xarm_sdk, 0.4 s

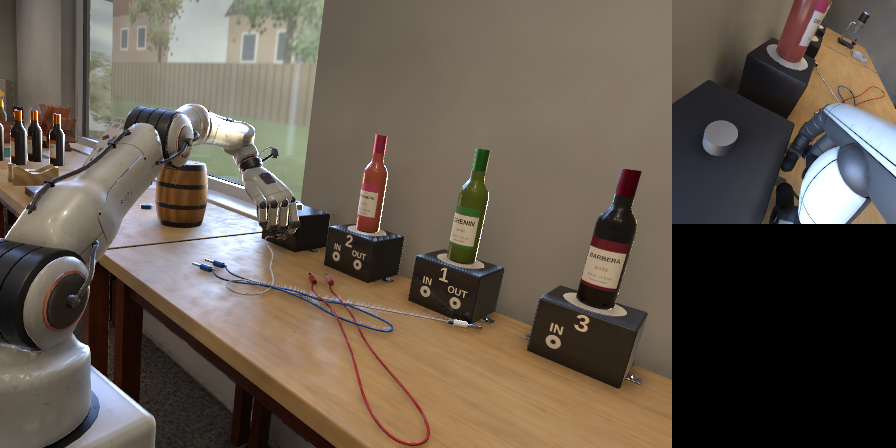R 742 201 38, 19 -3 -98, -13 -99 0, 6, tips 20 47 154, 26 86 157, 9 63 91, -14 60 81, -31 58 73. Base. Camera -134 -574 348, 81 55 -21, 58 -80 13
arm.set_servo_cartesian([741.9, 201.4, 38.3, 179.9, -10.9, -7.6])
arm.set_gripper_position(37)
arm.move_thumb(20.1, 47.3, 153.6)
arm.move_index(26.0, 86.0, 156.8)
arm.move_middle(9.0, 62.9, 90.9)
arm.move_ring(-14.3, 60.3, 80.6)
arm.move_little(-30.9, 58.4, 73.4)
base.move(0.0, 0.0, 0.0)

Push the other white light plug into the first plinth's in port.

arm.set_servo_cartesian([707.7, 170.6, 59.4, 180.2, -10.7, -5.3])
arm.set_gripper_position(30)
arm.move_thumb(24.4, 47.1, 154.2)
arm.move_index(25.3, 86.0, 156.7)
arm.move_middle(9.0, 60.6, 102.0)
arm.move_ring(-14.2, 57.9, 88.4)
arm.move_little(-30.0, 56.2, 81.9)
base.move(-0.1, 0.0, 0.0)
